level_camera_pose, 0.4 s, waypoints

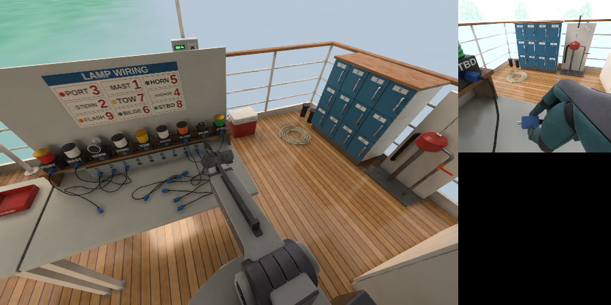R -32 727 702, -22 78 59, 94 0 35, 0, tips 9 37 121, 17 61 122, 7 32 70, -8 29 63, -17 31 56. Base. Camera 836, 0 71 71, 100 0 0
R492682426478578559594500535000t500500500i500500500m500500500r500500500l500500500 B500500500

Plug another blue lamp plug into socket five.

R492682426479578559594500535000t505518492i502483495l500500501 B508557501
